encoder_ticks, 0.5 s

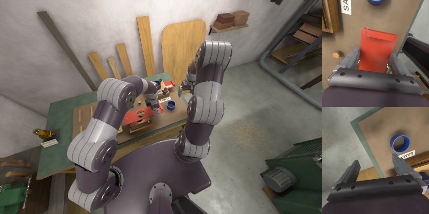R joints 30 26 15 101 0 38 -17, 404 -390 998, 1 0 -100, 23 97 0, 94. L joints -43 39 17 82 0 42 133, 395 -128 960, 0 0 -100, -100 0 0, 84. Torso joints 750. Base. Camera 7 -28 1612, 50 -20 -84, -37 -93 0
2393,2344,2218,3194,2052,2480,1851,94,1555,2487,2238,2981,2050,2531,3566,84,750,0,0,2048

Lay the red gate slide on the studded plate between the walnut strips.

2393,2344,2218,3194,2052,2480,1851,94,1565,2471,2254,3009,2048,2504,3557,74,750,0,0,2048
